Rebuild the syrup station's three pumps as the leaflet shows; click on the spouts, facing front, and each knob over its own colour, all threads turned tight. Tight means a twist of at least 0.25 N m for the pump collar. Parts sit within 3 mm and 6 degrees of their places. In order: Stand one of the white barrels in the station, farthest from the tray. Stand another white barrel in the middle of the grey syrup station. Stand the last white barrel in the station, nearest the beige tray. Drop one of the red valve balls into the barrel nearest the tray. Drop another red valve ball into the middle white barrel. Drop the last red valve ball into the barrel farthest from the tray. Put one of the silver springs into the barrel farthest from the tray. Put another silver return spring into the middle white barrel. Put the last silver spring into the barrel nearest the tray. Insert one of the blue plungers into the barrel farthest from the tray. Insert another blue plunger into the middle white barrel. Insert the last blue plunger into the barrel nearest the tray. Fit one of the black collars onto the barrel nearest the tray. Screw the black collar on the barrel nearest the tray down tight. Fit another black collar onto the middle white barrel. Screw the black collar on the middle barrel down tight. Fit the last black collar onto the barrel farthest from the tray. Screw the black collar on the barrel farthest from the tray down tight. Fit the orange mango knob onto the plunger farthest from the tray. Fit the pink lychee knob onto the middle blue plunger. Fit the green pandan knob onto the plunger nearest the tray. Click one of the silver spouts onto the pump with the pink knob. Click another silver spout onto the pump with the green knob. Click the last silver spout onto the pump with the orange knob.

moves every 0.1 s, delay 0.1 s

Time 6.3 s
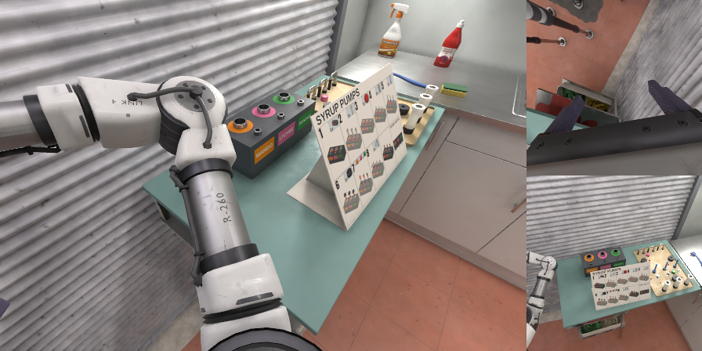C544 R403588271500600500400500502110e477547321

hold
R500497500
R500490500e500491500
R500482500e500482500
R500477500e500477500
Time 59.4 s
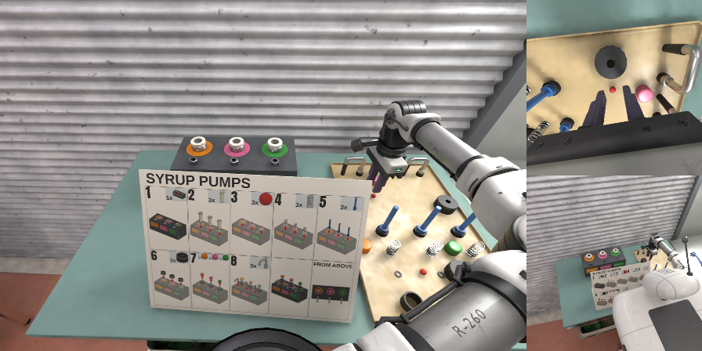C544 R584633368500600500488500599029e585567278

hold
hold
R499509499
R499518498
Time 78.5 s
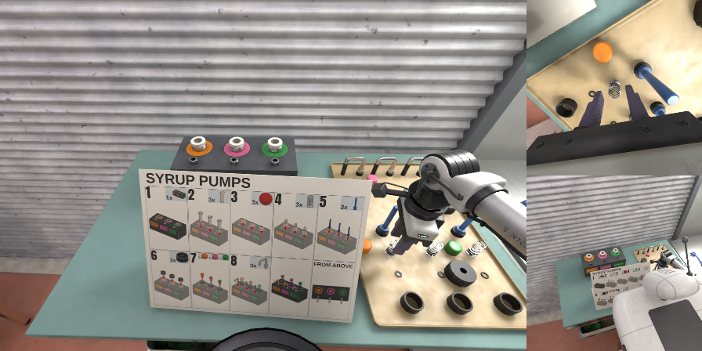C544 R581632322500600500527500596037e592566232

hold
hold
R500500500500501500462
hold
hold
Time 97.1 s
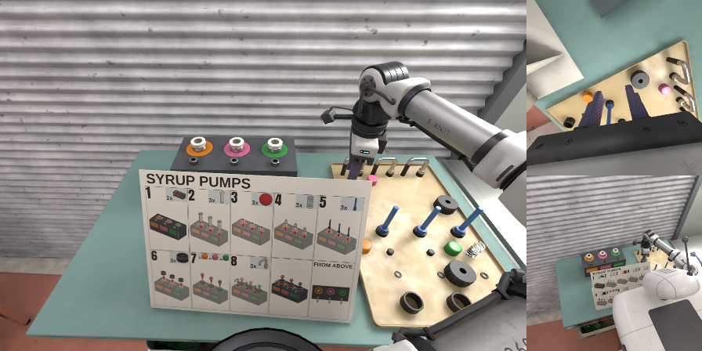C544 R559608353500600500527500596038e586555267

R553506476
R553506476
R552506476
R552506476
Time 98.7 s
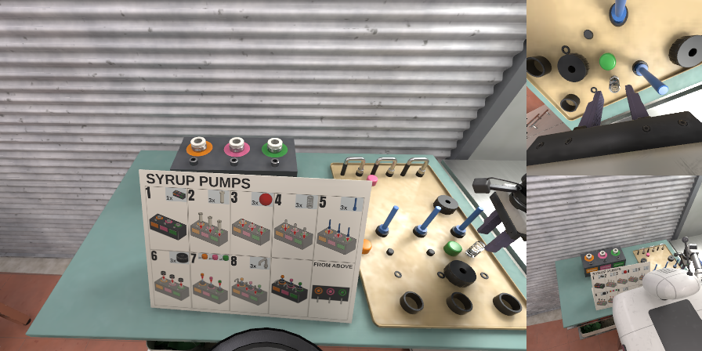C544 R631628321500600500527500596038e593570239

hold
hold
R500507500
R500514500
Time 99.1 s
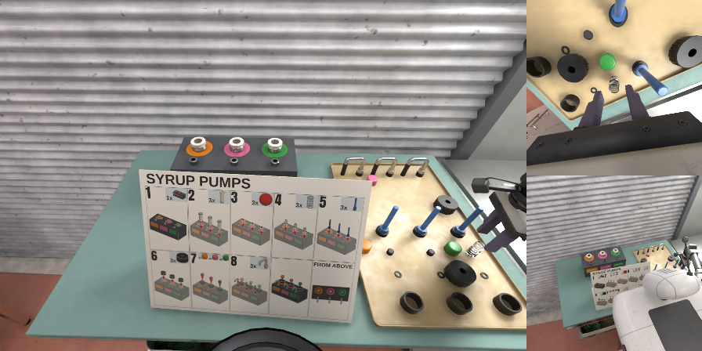C544 R631628321500600500527500596038e593570239

R500517500
R500513500
R500508500
hold
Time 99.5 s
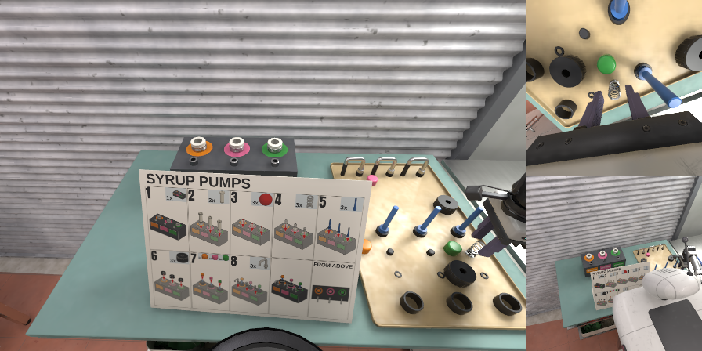C544 R631634321500600500527500596038e593573239

hold
R500500500500500500462
hold
R500501500
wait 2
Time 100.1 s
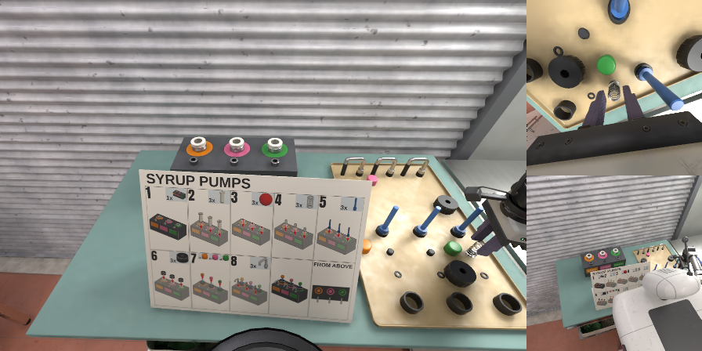C544 R631634321500600500527500596022e593573239

hold
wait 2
R500484500
R497467501
R489455506
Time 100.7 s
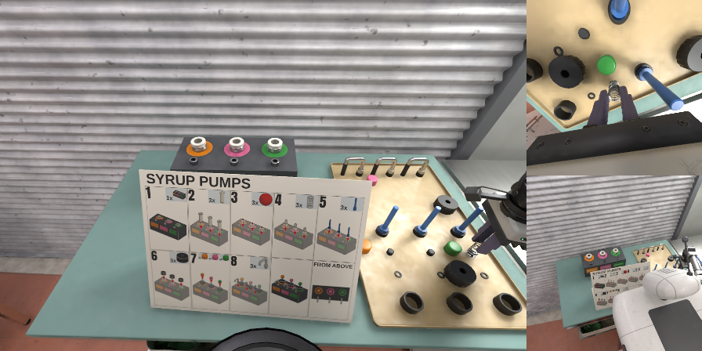C544 R631633321500600500527500596020e593572239

R478456511
R468460517
R461466521
R457472524
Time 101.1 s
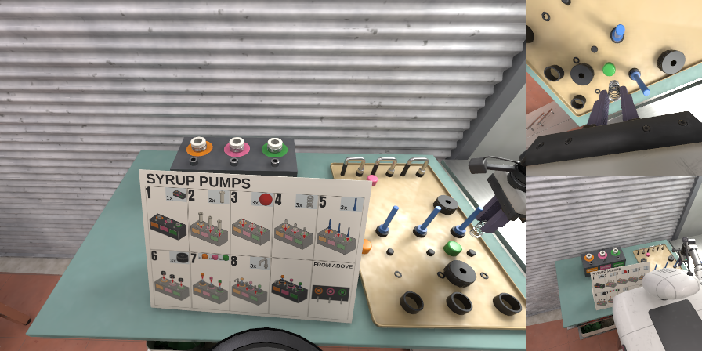C544 R623615325501600500527500596020e592563240

R456477525
R454483525
R452487526
R451492527
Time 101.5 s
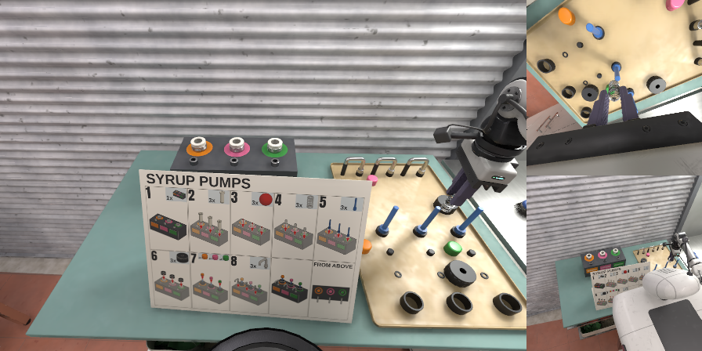C544 R605605335501600500527500596020e590557246

R451494527
R451495527
R451495527
R451495527
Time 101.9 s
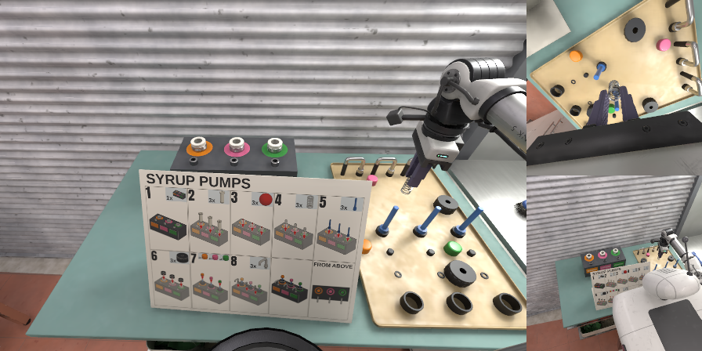C544 R585602346501600500527500596020e588554256

R451495526
R451494526
R451495527
R451495527
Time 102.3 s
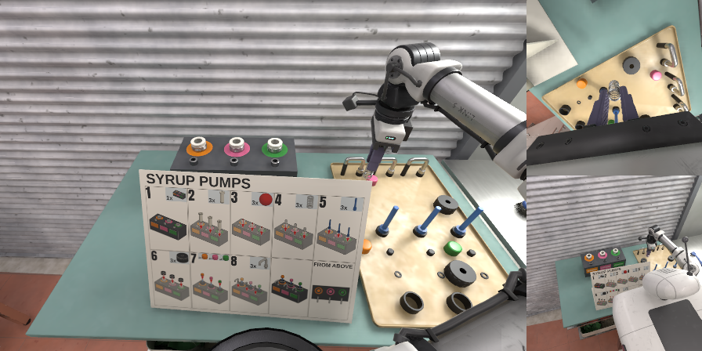C544 R565600357500600500527500596020e584551269

R451495527
R451494527
R451494527
R451495526
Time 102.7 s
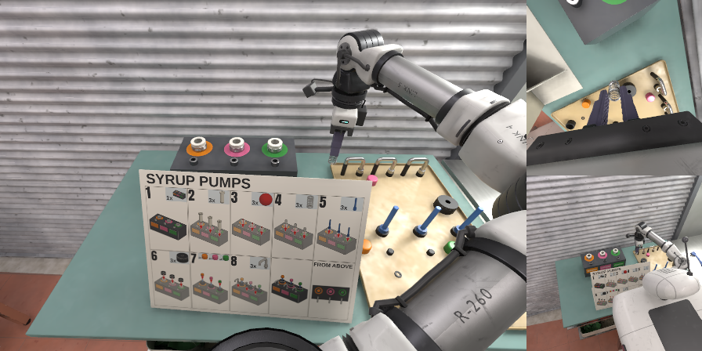C544 R545597368500600500527500596020e577549284

R451495526
R451495527
R452495527
R458497523
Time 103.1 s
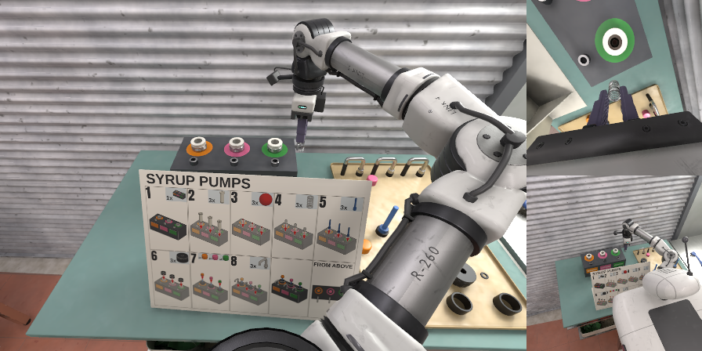C544 R524595379500600499527500596020e565548299

R467498518
R482499510
R493499503
R500500500
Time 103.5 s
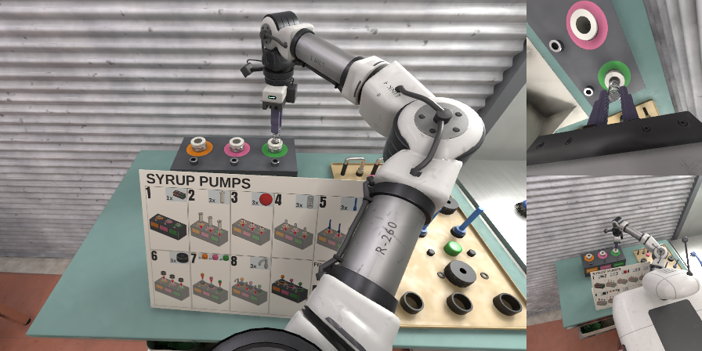C544 R511594386501600500527500596020e555548308

hold
hold
hold
R500501500501500501500
R500502501
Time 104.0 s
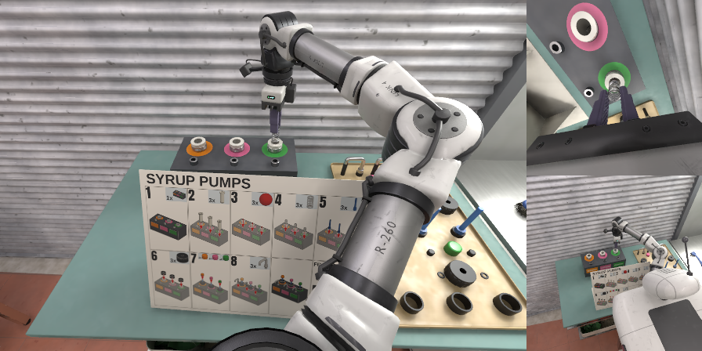C544 R511594386500600500527500596020e555548308

R500506501501500500500
R500508501
R500507500
hold
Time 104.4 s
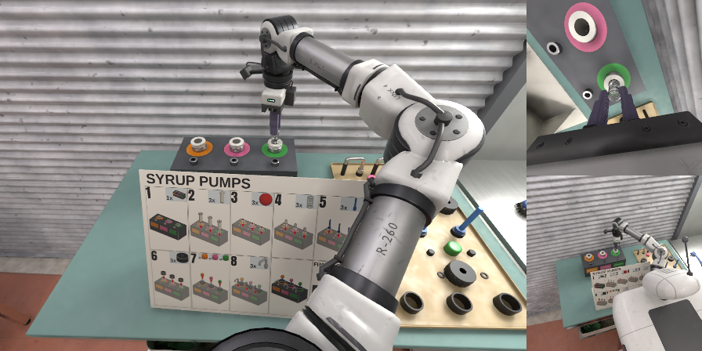C544 R510597387500600501527499596020e556549308

hold
hold
R500509500
R500518500
R500520500
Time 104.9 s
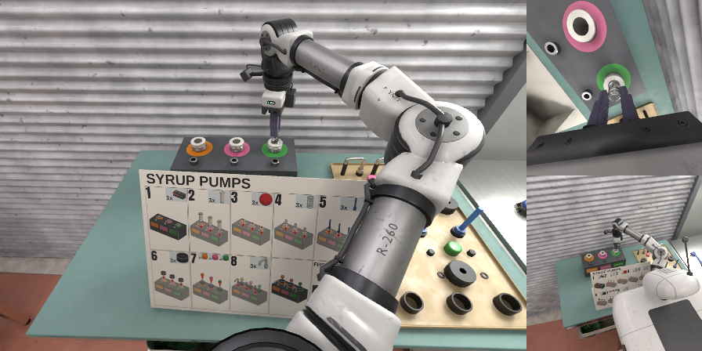C544 R510598387500600501527499596020e556549308

R500515500500500500512
R500507500
hold
hold
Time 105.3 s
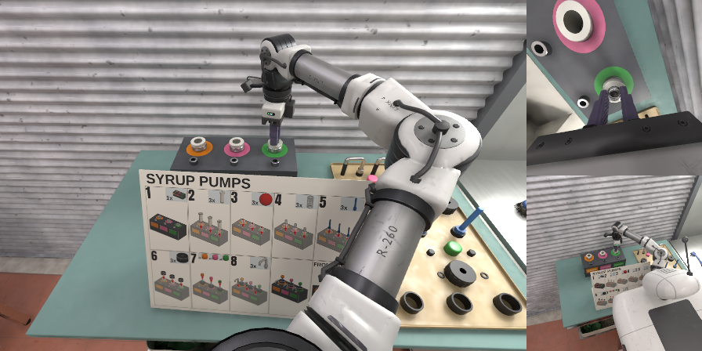C544 R511605387500600501527499596020e557552308

hold
hold
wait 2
R506491497
R515484492
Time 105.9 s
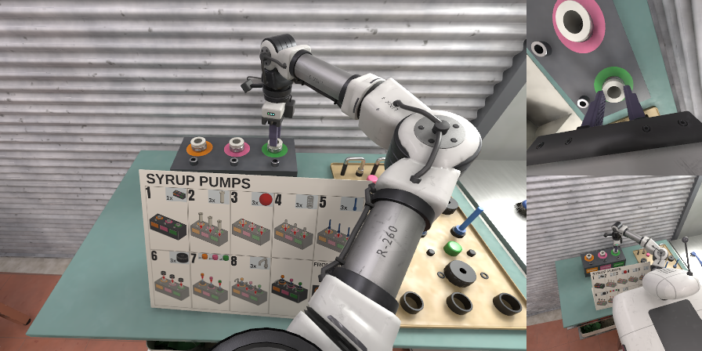C544 R511605387500600501527499596032e557552308

R530488484
R542499477500500500496e528495470
R550506474
R552507473
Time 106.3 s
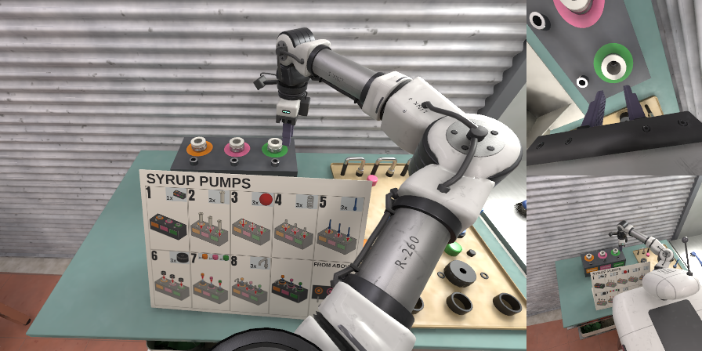C544 R521601381500600502527498596032e564550301

R553508472
R553508472499500500500
R553507472
R552507473
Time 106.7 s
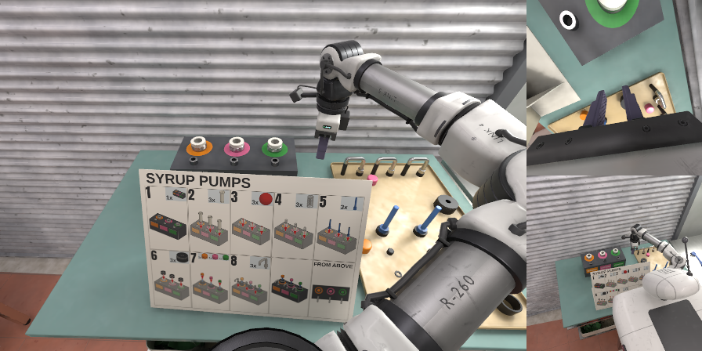C544 R543604370500600502527498596028e577551285

R552507472
R552507472
R552507472
R552507473
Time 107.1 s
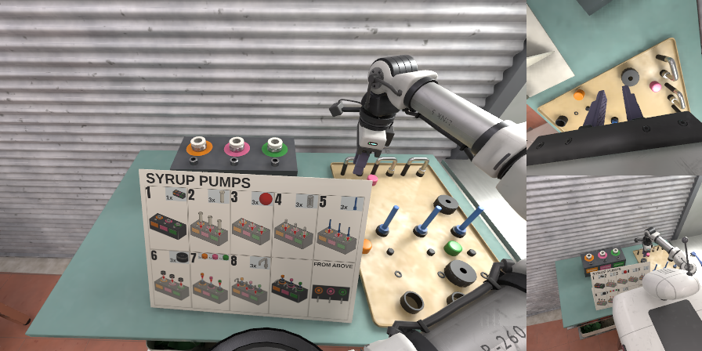C544 R564606359500600501527499596028e585553269

R552507473
R553507473499500500500
R553507472
R551507473
